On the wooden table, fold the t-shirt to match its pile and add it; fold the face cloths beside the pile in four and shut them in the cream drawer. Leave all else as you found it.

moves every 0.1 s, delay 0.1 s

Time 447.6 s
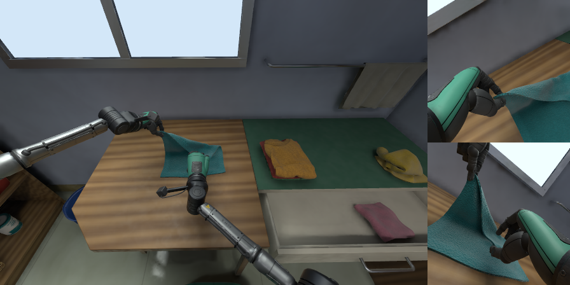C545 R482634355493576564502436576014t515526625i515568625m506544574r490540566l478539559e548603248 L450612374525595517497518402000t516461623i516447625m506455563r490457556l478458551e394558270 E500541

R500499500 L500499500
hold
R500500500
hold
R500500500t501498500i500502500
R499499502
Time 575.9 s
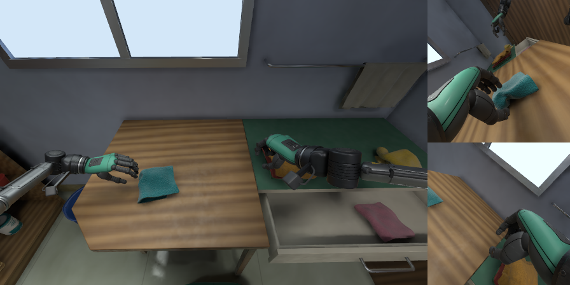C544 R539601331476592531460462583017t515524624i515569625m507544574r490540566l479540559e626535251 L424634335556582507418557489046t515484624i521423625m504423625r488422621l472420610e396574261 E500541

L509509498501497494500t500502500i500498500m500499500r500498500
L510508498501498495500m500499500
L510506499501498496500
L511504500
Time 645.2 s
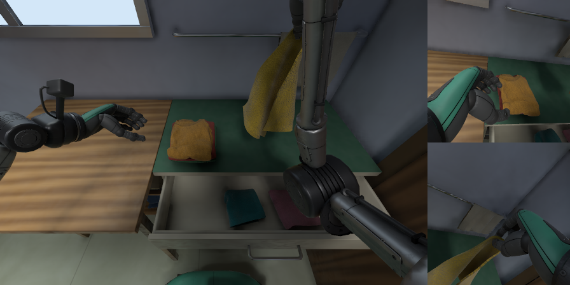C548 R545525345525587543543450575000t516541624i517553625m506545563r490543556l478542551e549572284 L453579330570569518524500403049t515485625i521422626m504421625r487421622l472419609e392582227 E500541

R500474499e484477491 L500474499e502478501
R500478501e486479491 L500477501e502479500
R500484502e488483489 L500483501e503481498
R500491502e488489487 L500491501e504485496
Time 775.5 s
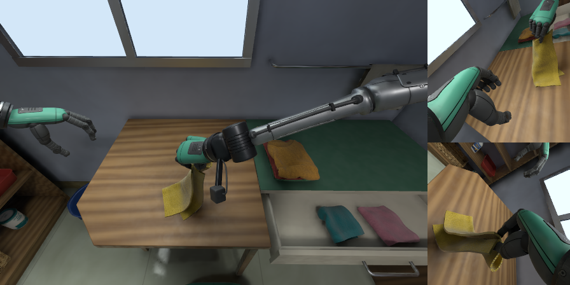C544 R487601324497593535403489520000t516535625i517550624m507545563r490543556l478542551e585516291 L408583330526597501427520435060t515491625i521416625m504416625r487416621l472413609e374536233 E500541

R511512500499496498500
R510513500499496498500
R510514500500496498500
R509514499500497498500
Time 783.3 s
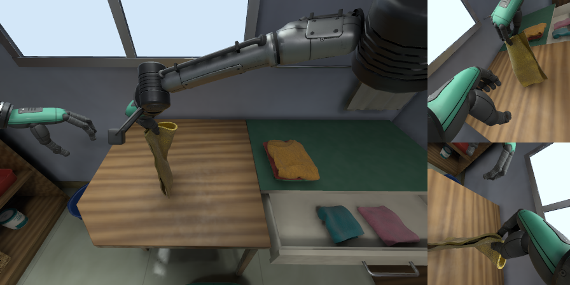C544 R458580341512594533414493550000t515535625i517550624m507545563r490543556l478542551e552508294 L408583330526597501427520435060t515491625i521416625m504416625r487416621l472413609e374536233 E500541

R503506491500498500500
R504504489500498500500
R504504487500497500500
R504504486500497500500
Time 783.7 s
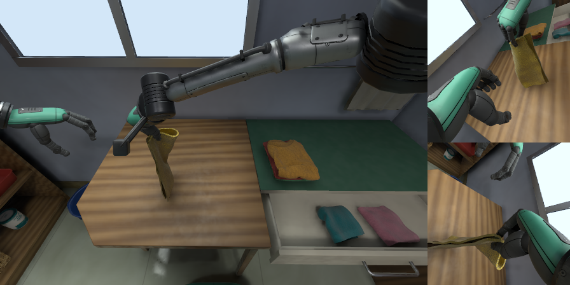C544 R459582337511594533412493548000t515535625i517550624m507545563r490543556l478542551e554509294 L408583330526597501427520435060t515491625i521416625m504416625r487416621l472413609e374536233 E500541

R504504486500497500500
R505504487500497500500
R505504488500497500500
R505504488500497500500e506497499
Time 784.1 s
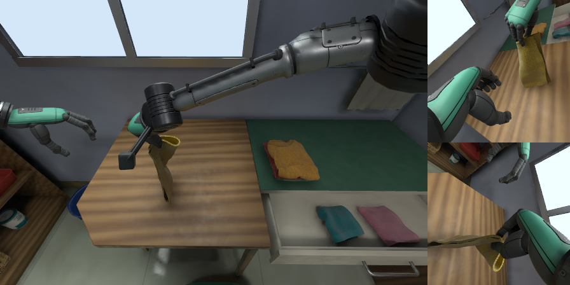C544 R461584331509594534410493544000t515535625i517550624m507545563r490543556l478542551e557509294 L408583330526597501427520435060t515491625i521416625m504416625r487416621l472413609e374536233 E500541

R506504488500497500500
R507503489500497501500
R507503489500497501500
R505503491500497500500
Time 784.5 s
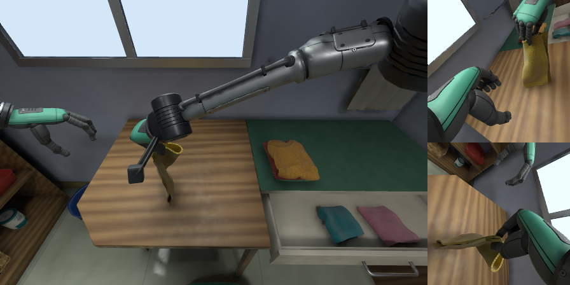C544 R463586326507594535408492539000t516535625i517550624m507545563r490543556l478542551e560508294 L408584330526597501427520435060t515491625i521416625m504416625r487416621l472413609e374536233 E500541

R504502494500498500500
hold
R501500499
hold
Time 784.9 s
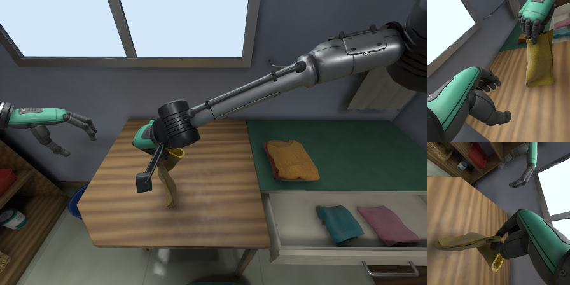C544 R465587324505593535407491536000t516535625i517550624m507545563r490543556l478542551e563509294 L408584330526597501427520435060t515491625i521416625m504416625r487416621l472413609e374536233 E500541

hold
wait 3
R504501501500498500500
R508503502500496500500
R512504502500495500500
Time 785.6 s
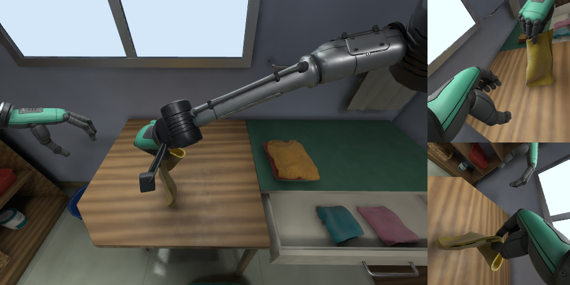C544 R466588324505593535407491535000t516535625i517550624m507545563r490543556l478542551e564509294 L408584330526597501427520435060t515491625i521416625m504416625r487416621l472413609e374536233 E500541

R514506502500495500500
R515506503499494500500
R514507503499494500500e512498497
R513507503500495500500
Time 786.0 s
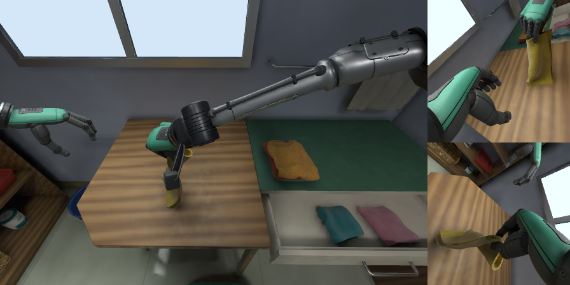C544 R472590325502594535404492527000t516535625i517550624m507545563r490543556l478542551e569510293 L408584330526597501427520435060t515491625i521416625m504416625r487416621l472413609e374536233 E500541

R513508503500495500500
R513508503500496500500
R513509503500496499500
R512510503500496499500
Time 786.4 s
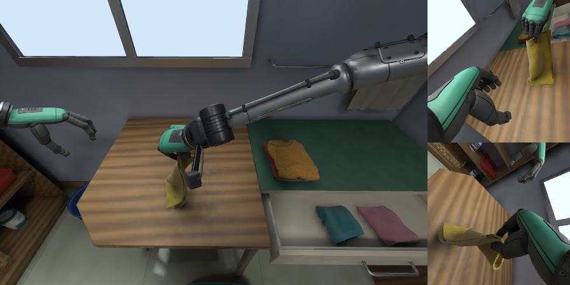C544 R477594326499594535402492520000t516535625i517550624m507545563r490543556l478542551e574510292 L408583330526597501427520435060t515491625i521416625m504416625r487416621l472413609e374536233 E500541

R512510504499496500500
R512511503499496500500
R512511502500496499500
R511511502500497499500
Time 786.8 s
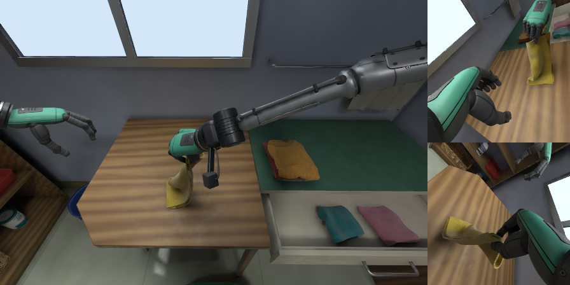C544 R482599328498594535401493514000t516535625i517550624m507545563r490543556l478542551e577511292 L408583330526597501427520435060t515491625i521416625m504416625r487416621l472413609e374536233 E500541

R511511502500496500500
R510512502500495499500
R510512503500495498500
R509512503500495498500
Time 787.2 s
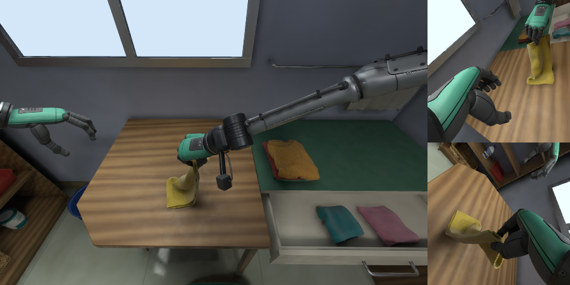C544 R487604329497594535400494508000t516535625i517550624m507545563r490543556l478542551e579511292 L408583330526597501427520435060t515491625i521416625m504416625r487416621l472413609e374536233 E500541

R509513502500494499500
R509513501500494499500
R508513502500495498500
R508514502500495498500
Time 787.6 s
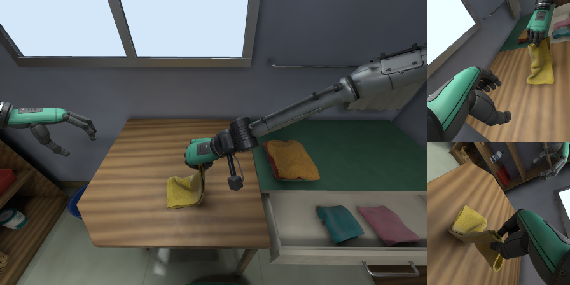C544 R491609330496594534400496499000t516535625i517550624m507545563r490543556l478542551e576510292 L408583330526597501427520435060t515491625i521416625m504416625r487416621l472413609e374536233 E500541

R507514502500495498500
R506511501500495499500
R504507500500497499500
R502504500
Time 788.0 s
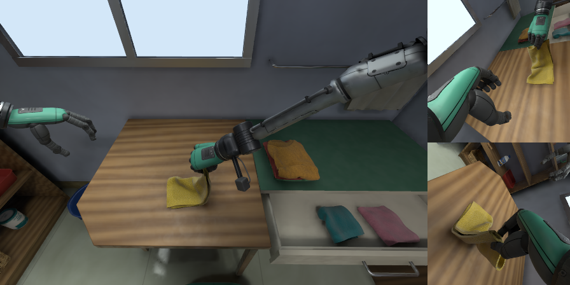C544 R494615331495594534400498492000t516535625i517550624m507545563r490543556l478542551e571509293 L408583330526597501427520435060t515491625i521416625m504416625r487416621l472413609e374536233 E500541

hold
hold
R500499500500499500500
hold
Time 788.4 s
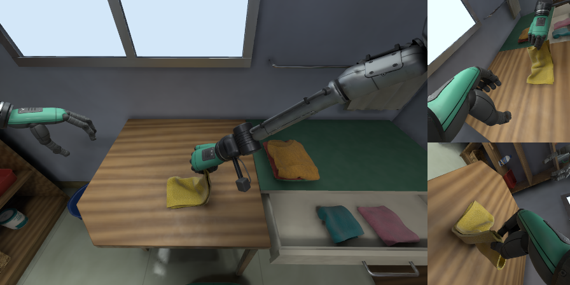C544 R494616331496594534400499492000t516535625i517550624m507545563r490543556l478542551e571509293 L408583330526597501427520435060t515491625i521416625m504416625r487416621l472413609e374536233 E500541

hold
R501501496500502501500
R503501493500503501500
R506502490499504502500
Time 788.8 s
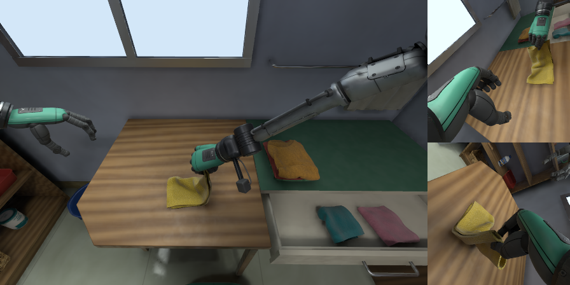C544 R494616329496594534400498493000t516535625i517550624m507545563r490543556l478542551e573510293 L408583330526597501427520435060t515491625i521416625m504416625r487416621l472413609e374536233 E500541

R507501489499505502500
R508502489500505502500
R508502490500504502500
R509503491500504502500
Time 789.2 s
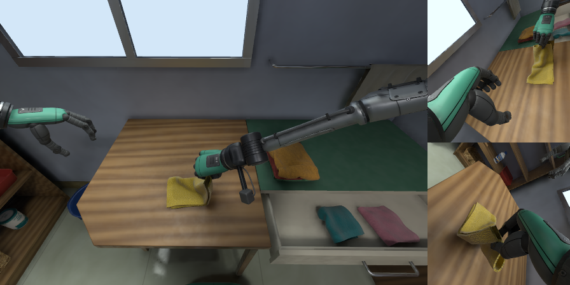C544 R497616326495594534400496499000t516535625i517550624m507545563r490543556l478542551e585519291 L408583330526597501427520435060t515491625i521416625m504416625r487416621l472413609e374536233 E500541

R510503492500504502500
R511503493500503502500
R511502494500503502500
R510502495500503501500
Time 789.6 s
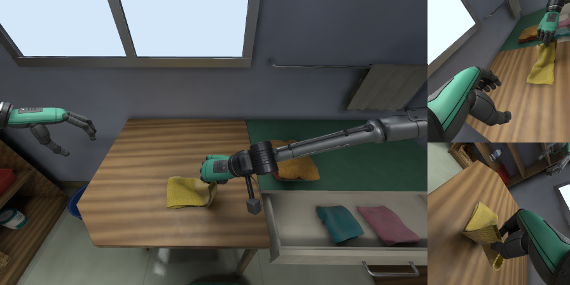C544 R502618322494594534400492505000t516535625i517550624m507545563r490543556l478542551e595527288 L408583330526597501427520435060t515491625i521416625m504416625r487416621l472413609e374536233 E500541

R507502497500502501500
R504501498
hold
R500500500
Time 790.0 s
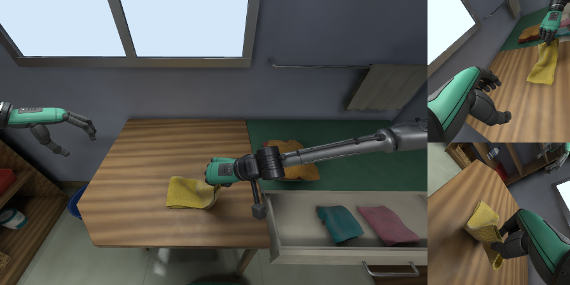C544 R504619321494594534401491507000t516535625i517550624m507545563r490543556l478542551e600531285 L408583330526597501427520435060t515491625i521416625m504416625r487416621l472413609e374536233 E500541

hold
hold
R496500500500500498500
R491500501500500496500
R486499501500500494500
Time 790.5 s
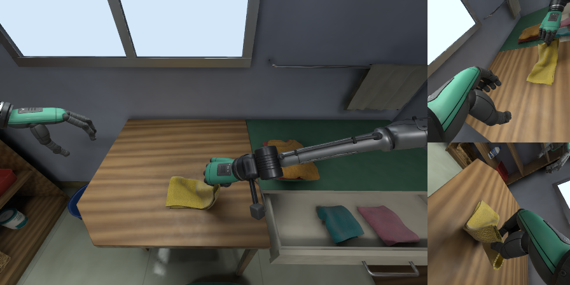C544 R503619321496594534401493508000t516535625i517550624m507545563r490543556l478542551e599530286 L408583330526597501427520435060t515491625i521416625m504416625r487416621l472413609e374536233 E500541

R483499501500499493500
R482499501500499492500
R483500501500499492500
R484500501500499492500
